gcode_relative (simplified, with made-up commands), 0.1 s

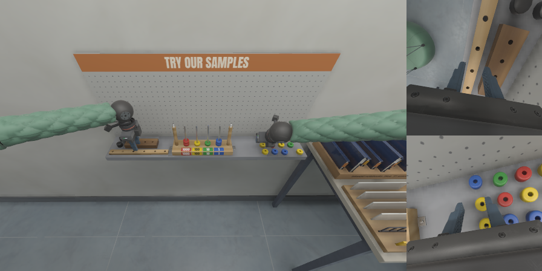R 740 -313 51, 57 0 -82, 0 -100 0, 41. L 705 327 60, 0 0 -100, 100 0 0, 34. Base. Head 0 44. Camera 145 -1 670, 72 -1 -70, -1 -100 0

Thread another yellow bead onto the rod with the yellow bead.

T1 G91 G1 X2.3 Y-5.6 Z-0.5
